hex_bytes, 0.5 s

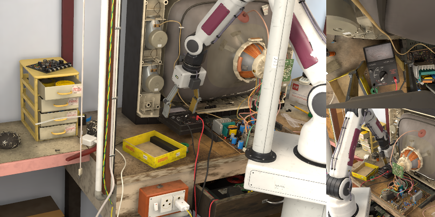R 111 711 1788, -13 97 21, 86 0 51, 99. Camera 1556, 3 37 93, 100 -7 0

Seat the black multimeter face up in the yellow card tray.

5E537364884F84A6A360B
